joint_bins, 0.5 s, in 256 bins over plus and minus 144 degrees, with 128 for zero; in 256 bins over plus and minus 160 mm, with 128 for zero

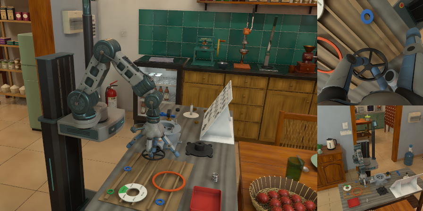R joints 74 -80 21 120 0 40 -86, 439 -127 67, 0 0 -100, -4 100 0, 18, tips 0 -18 157, 119 0 142, 0 19 157, -120 0 142. Torso joints 582. Base. Camera 816 -1187 705, -30 89 -34, 94 33 3

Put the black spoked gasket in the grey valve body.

126 128 119 126 127 140 130 5 128 128 128 128 128 128 128 128 128 128 128 128 128 128 128 128
